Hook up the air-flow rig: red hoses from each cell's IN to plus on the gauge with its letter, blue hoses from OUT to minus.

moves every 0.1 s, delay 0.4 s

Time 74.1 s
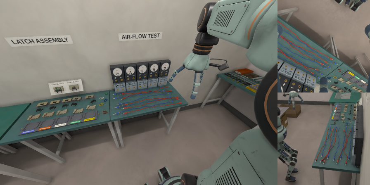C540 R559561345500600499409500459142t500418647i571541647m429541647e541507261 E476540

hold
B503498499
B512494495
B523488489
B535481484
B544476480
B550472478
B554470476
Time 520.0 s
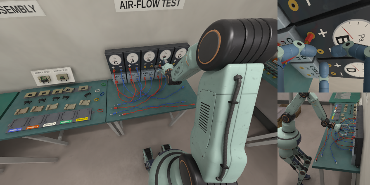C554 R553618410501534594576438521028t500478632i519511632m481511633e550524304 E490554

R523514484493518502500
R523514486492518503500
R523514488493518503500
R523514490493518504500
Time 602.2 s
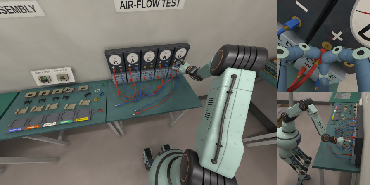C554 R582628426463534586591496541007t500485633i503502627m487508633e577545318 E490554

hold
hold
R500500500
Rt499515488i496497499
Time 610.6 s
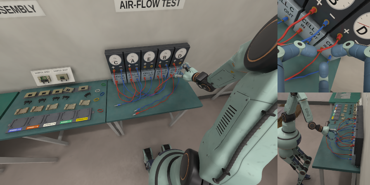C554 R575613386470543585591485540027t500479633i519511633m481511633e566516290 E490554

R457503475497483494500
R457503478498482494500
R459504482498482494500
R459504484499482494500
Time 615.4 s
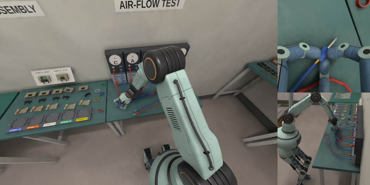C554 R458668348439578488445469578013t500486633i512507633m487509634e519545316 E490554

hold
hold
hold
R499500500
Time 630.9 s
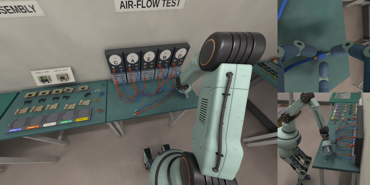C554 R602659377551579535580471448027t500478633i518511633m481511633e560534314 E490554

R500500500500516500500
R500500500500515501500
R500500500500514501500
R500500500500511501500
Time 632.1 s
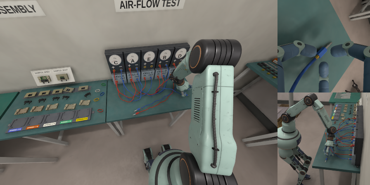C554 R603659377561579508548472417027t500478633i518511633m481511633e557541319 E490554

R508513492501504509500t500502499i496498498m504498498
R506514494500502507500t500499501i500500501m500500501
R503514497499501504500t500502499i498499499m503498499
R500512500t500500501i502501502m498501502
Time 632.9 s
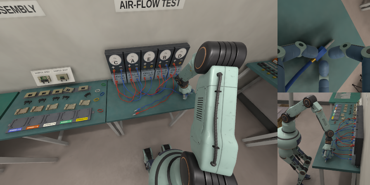C554 R607667373550587504546477414019t500481631i514508631m485509631e563543320 E490554

R500501500
Ri496497500
Rt500499500i499499499m501499499
Rt500501498i497498497m503498497
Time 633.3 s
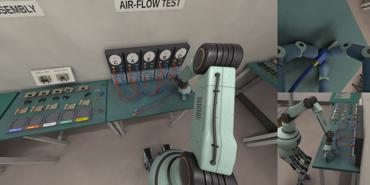C554 R607669373550586503546476414021t500481632i516509633m484510632e563545322 E490554

Rt500503498i495497496m505497496
hold
Rm504498498
Rt500502499
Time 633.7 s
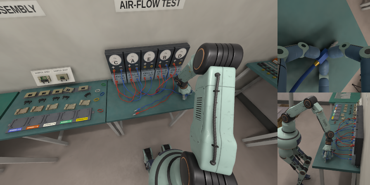C554 R607669373550586503546476414016t500484633i514508633m486508633e563545322 E490554

hold
hold
R500498500
R500494500
R500490500i496498498
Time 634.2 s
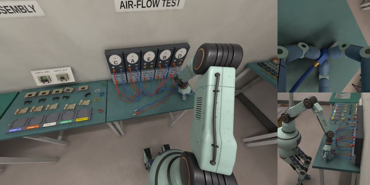C554 R607669373550586503546476414015t500485632i514508632m487508632e563545322 E490554

R500488500i498499499m502498499
R500491500t500501499i499500499m501499499
hold
Rm501498499
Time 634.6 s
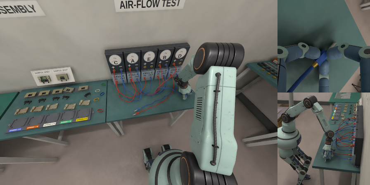C554 R607668373550586503546476415013t500485632i512507632m487508632e563544321 E490554

hold
R499499500t500502499i497499499m503497498
R496493500501499500500t500504498i495498498m505496497
R492486500502496500500i495497497
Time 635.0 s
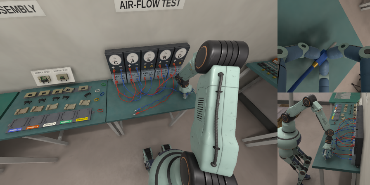C554 R607665373550586503546476414014t500485632i513507632m487508632e563542320 E490554

R491482500502492501500t500504498i495497497m506496497
R492483501502488502500t500504498
R494485504503485502500
R495485506504484502500
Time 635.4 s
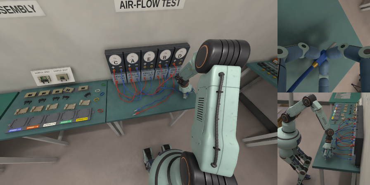C554 R606663373550586505547477415013t500485631i512507632m487507632e562541319 E490554

R497486507505484502500
R498487508505483502500
R499489509504483502500
R499489509504483502500
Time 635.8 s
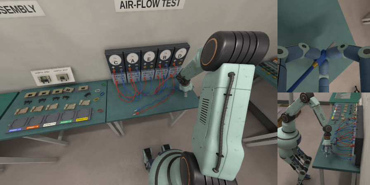C554 R603656374546587517563482425012t500485631i512506632m488507632e560533313 E490554

R500489510504483502500
R500490509504483502500m505496497
R500490509504483502500
R500490510504483502500
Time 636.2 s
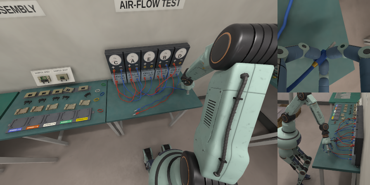C554 R601650378538586534580488442012t500485631i512506632m488507632e562528307 E490554

R501490511504483502500
R501490511504483502500
R501491510503483501500
R501491510503483501500
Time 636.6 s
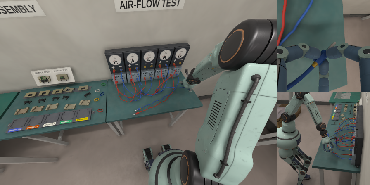C554 R601645382525585547593492463012t500485631i512506632m488507632e564525303 E490554

R501490511503483501500
R502490512503482501500
R501491512503482501500
R502491512503483500500
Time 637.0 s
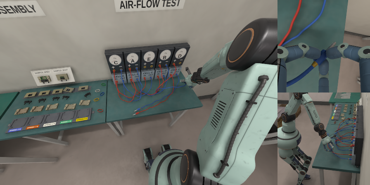C554 R601641387511582556599495488012t500485632i512507632m488507632e568524301 E490554

R501490513503483499500
R501490513503483499500
R501490515503483499500
R501488518503483498500
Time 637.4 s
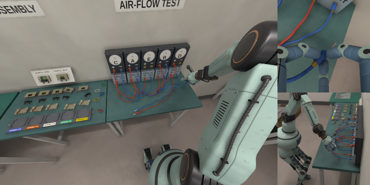C554 R601637392495580560599496514012t500485632i512507632m488507632e572525302 E490554

R499486526505486497500
R498485535507490497500
R496492538506493497500
R496498537505495498500t500505497i494497496m506495496
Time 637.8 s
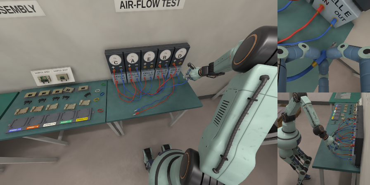C554 R601632398481578560592493538012t500485632i512507632m488507632e576528303 E490554

R496503530504497499500t500506497i493497495m507494495
R496504522504498499500t500507496i492496494m508494494
R498503512t500505497i493497496m506495496
Rt500504498i495498497m505495497
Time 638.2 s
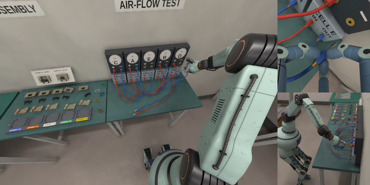C554 R599628412476574563585485550012t500485632i512507632m488507632e578533309 E490554

hold
Rm505495496
Rt500504497
R500500501
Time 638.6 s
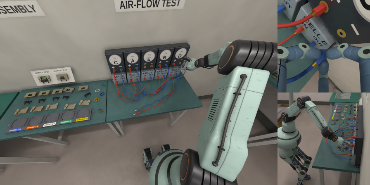C554 R598629420475572565584482552012t500486632i512507632m487507632e579539314 E490554

R499500504499498500500
R498501507499497500500
R497501509499496500500
R497501509498496500500
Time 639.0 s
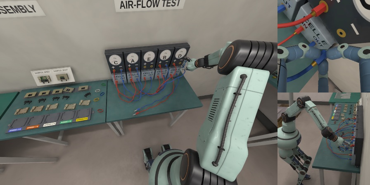C554 R598629420475572565584482552012t500485632i511507632m487506632e579539314 E490554

R498501508498496500500
R499500508499497500500
R499500507499498500500i496497497m506496496
R499500506
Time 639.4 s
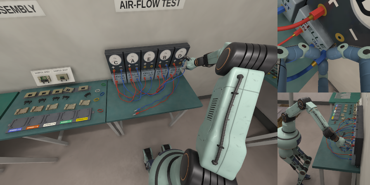C554 R597629423472573563581483556012t500485632i511507632m487506632e579542315 E490554

R499500505
R499500505501500501500
R499500504505500505500
R500500503510500509500
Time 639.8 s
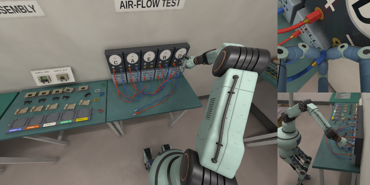C554 R597629426470574560579484559012t500485632i511507632m487506632e580546318 E490554

R501500502512501511500
R501499502513502511500
R500499502513503509500
R500500503514505508500i499498499m507497496
